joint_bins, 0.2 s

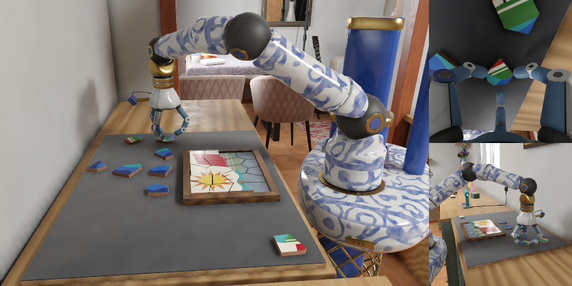R joints 51 53 -66 82 49 76 55, 76 -530 30, 0 0 -100, -100 -10 0, 49, tips 0 -33 134, 28 16 134, -28 17 134. Torso joints 469. Base. Camera 941 0 407, -85 -37 -37, -39 92 0

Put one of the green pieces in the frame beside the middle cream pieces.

128 129 129 129 129 126 128 89 128 128 128 128 128 128 128 128 128 128 128 128 128
